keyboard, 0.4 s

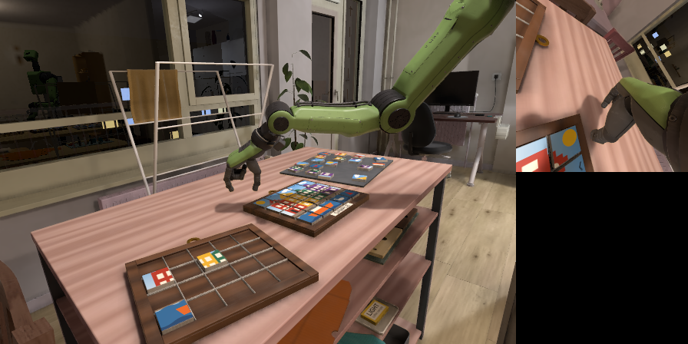R -56 271 768, 0 97 24, -100 -1 4, 33, tips 15 14 124, 15 80 125, 6 43 74, -10 41 66. Base. Camera 335, -1 29 96, 100 5 0

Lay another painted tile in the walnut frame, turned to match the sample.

> d1 w1 B 0 0 -14.1
